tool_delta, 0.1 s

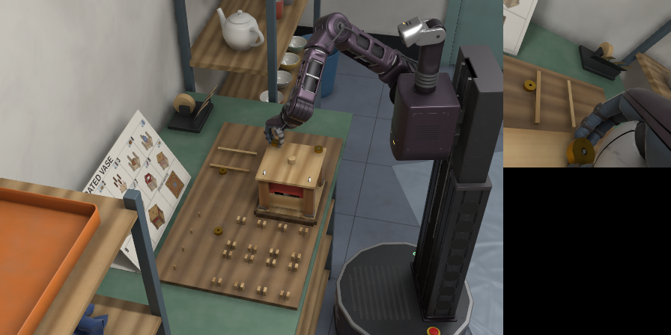R 23 1279 1540, 0 100 1, -63 -1 78, 23, tips 11 22 105, 20 56 105, 6 58 106, -8 36 47, -18 35 43. Base. Camera 1468, -3 67 74, 100 4 0

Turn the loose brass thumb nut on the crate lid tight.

R500500500500500478511t501494500i499506500m500505500r500500502l500500502 B500500500
